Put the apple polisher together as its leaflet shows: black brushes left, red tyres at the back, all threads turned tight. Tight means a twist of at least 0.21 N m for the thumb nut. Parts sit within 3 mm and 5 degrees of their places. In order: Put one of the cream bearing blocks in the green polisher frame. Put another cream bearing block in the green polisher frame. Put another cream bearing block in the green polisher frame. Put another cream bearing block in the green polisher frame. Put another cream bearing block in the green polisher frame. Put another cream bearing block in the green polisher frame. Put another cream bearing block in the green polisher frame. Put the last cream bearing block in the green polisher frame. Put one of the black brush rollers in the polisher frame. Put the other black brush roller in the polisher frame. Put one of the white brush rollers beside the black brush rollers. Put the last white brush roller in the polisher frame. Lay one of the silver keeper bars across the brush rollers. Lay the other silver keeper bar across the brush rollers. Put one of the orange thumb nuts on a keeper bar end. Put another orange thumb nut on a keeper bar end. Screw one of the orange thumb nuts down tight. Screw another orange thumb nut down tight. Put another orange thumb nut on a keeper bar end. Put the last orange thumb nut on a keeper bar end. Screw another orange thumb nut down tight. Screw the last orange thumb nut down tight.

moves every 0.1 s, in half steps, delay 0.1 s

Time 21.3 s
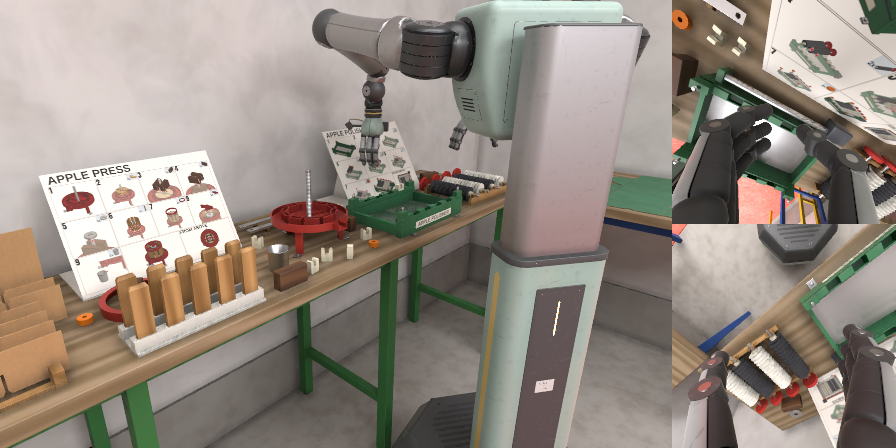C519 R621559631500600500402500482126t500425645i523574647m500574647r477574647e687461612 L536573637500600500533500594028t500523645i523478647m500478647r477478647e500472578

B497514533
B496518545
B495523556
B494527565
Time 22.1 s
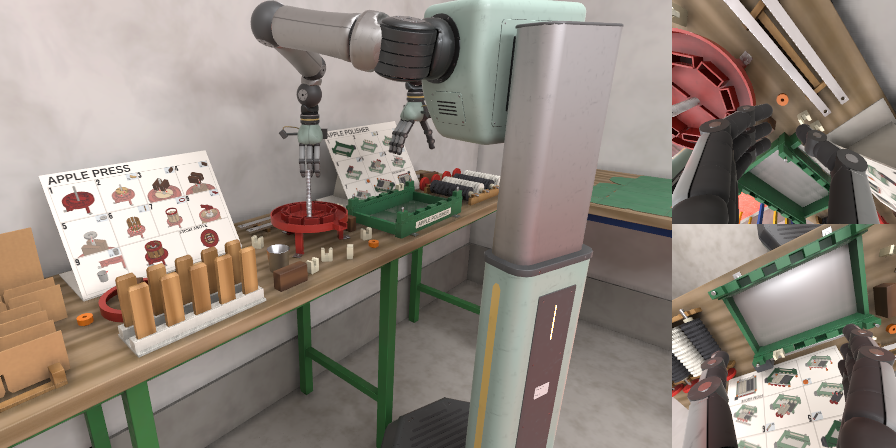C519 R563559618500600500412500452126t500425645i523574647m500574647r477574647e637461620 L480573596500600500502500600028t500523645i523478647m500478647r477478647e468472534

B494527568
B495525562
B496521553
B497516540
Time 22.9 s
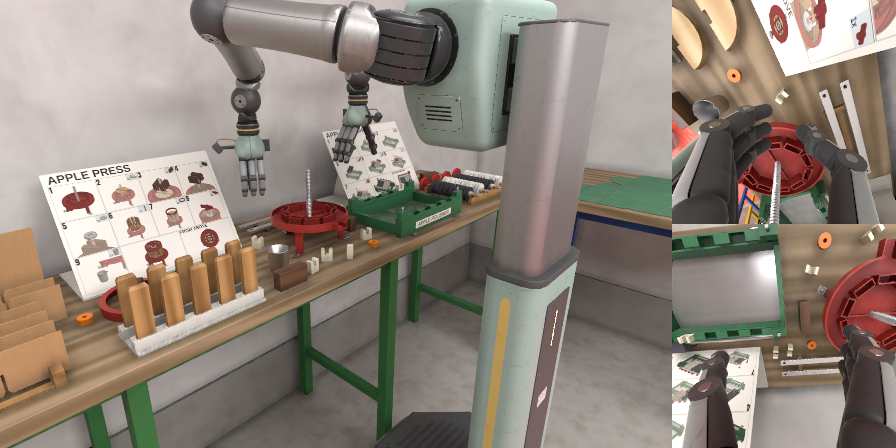C519 R520559593500600500428500430126t500425645i523574647m500574647r477574647e587461614 L446573550500600500475500597028t500523645i523478647m500478647r477478647e450472482

hold
hold
hold
R501502494500496500500t500502500i500498500m500498500r500498500 L500508496500504500500
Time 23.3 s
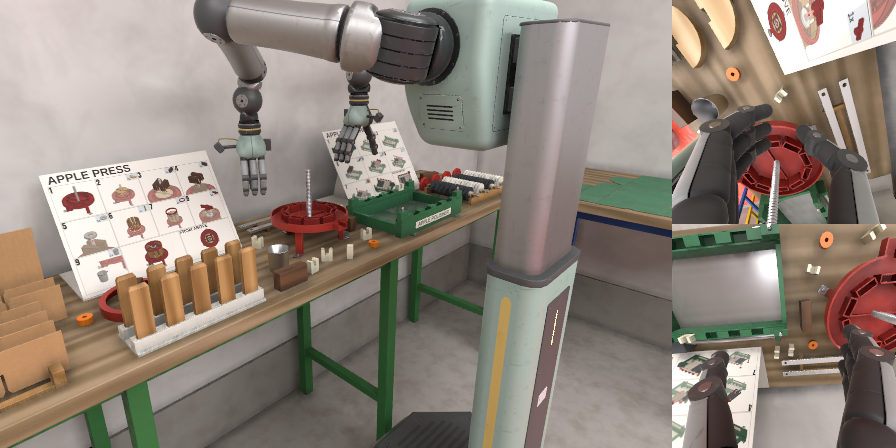C519 R521559594500600500428500431126t500425645i523574647m500574647r477574647e587461614 L447573551500600500475500597028t500523645i523478647m500478647r477478647e450472482

R503506492500494500500t500505500i500495500m500495500r500495500 L502518498500508500500
R505508492500494500500t500508500i500492500m500492500r500492500 L502538498500516500500
R505508494500492500500t500510500i500490500m500490500r500490500 L500556496500524500500
R503512490500488500500t500510500i500490500m500490500r500490500 L501574494500532500500
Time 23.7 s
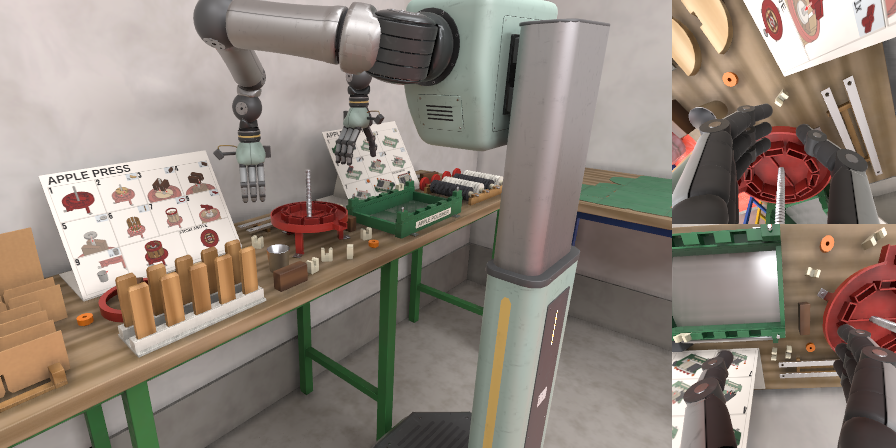C519 R521561592500600500432500427114t500433646i523565647m500565647r477565647e586461614 L446581550500600500487500599028t500523645i523478647m500478647r477478647e450476484

R504516484500484500500t500508499i500490499m500490499r500490499 L499580494502536500500
R504520482500480500500t500506499i500490499m500490499r500490499 L499576492502532500500
R504522480500478500500t500506500i500489500m500489500r500489500 L499562494500526502500
R506526479500476500500t500507500i500489500m500489500r500489500 L502544496500520500500
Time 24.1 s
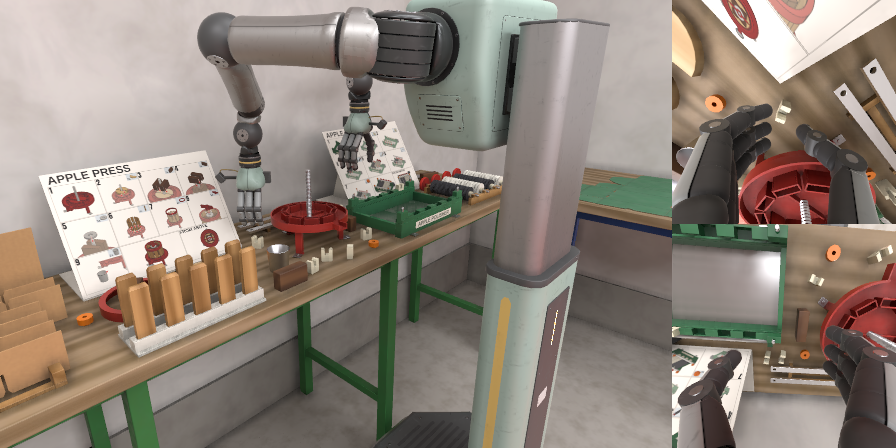C519 R521565590500600500441500419095t500441645i523553646m500553646r477553646e585463614 L446596549500600500508500600028t500523645i523478647m500478647r477478647e450482486

R507528477500474502500t500508500i500489500m500489500r500489500 L502526498502512500500
R507530475500472502500t500509500i500489500m500489500r500489500 L502512498502506500500
R505530474500472500500t500509500i500488500m500488500r500488500
R507532473500470500500t500510499i500488500m500488500r500488500
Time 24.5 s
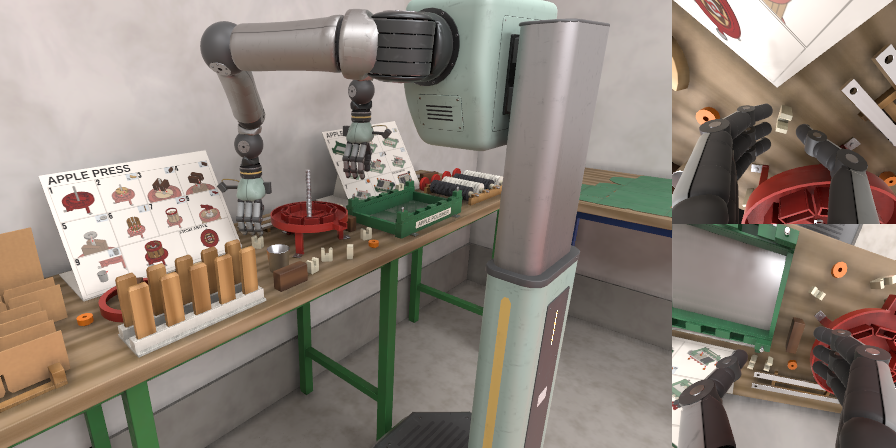C519 R522571585500600500458500409074t500449645i523540646m500540646r477540646e582466614 L446602549500600500516500599028t500523645i523478647m500478647r477478647e450486488

R507532475500470500500t500510500i500488500m500488500r500488500e477510491
R505532474500470500500t500510500i500488500m500488500r500488500
R505532474500470500500t500510500i500495500m500495500r500495500
R507532473500470500500t500511500i500495500m500495500r500495500
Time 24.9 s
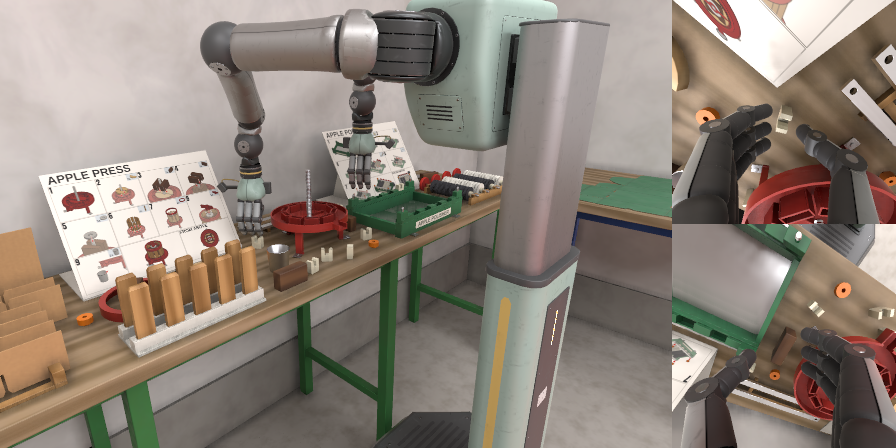C519 R523579579500600500480500402049t500459645i523526647m500526647r477526647e577468612 L446602549500600500516499599028t500523645i523478647m500478647r477478647e450486488

R507532475500470500500t500512500i500497500m500497500r500497500
R507532473500470500500t500512500i500497500m500497500r500497500
R505532472500470502500t500503499i500497500m500497500r500497500
R505532472500470502500t500510497i500493499m500493499r500493499
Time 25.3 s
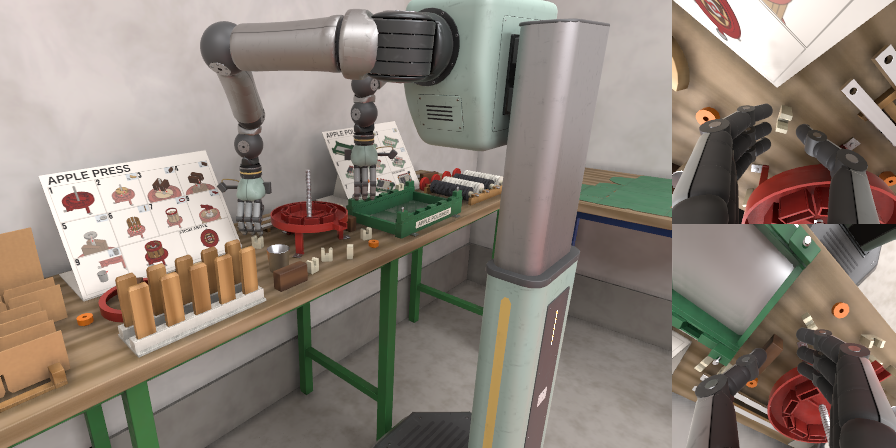C519 R524586574501600500502500400033t500472645i523523647m500523647r477523647e573472611 L446602549500600500516499599028t500523645i523478647m500478647r477478647e450486488

R507532475500470500500t500503500i500499500m500499500r500499500
R507530477500472500500t500503500i500499500m500499500r500499500
R505528476500474500500i500503500m500503500r500503500
R504526478500476500500
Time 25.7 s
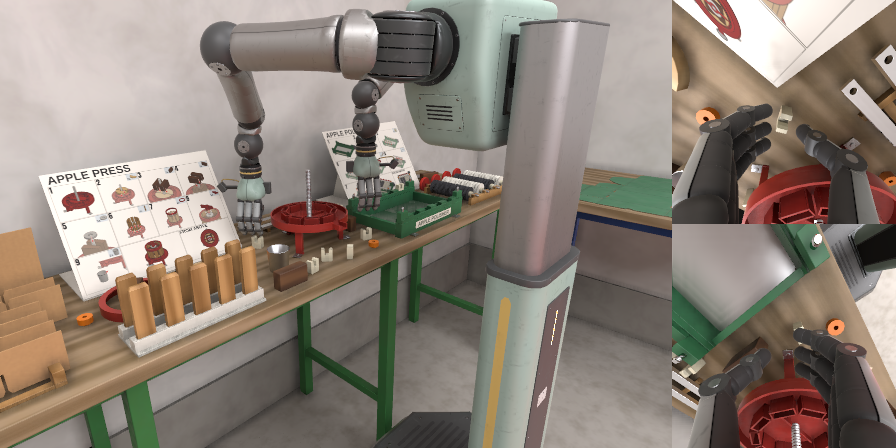C519 R525593568500600500524500403026t500476644i523520646m500520646r477520646e569476609 L446602549500600501516499599028t500523645i523478647m500478647r477478647e450486488

R504524480500478500500e479508488
R506522483500480500500e481510488
R504518484500482502500
R505514488500486502500
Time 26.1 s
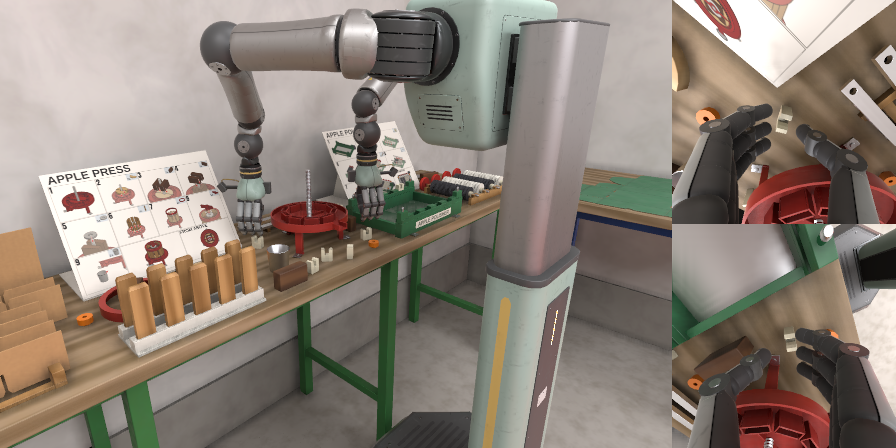C519 R525599564501600500539500408028t500476644i523522646m500522646r477522646e564479606 L446602549500600501516499599028t500523645i523478647m500478647r477478647e450486488

R505508492500490500500
R503506492500492500500
R503506492500494500500
R503504494500496500500
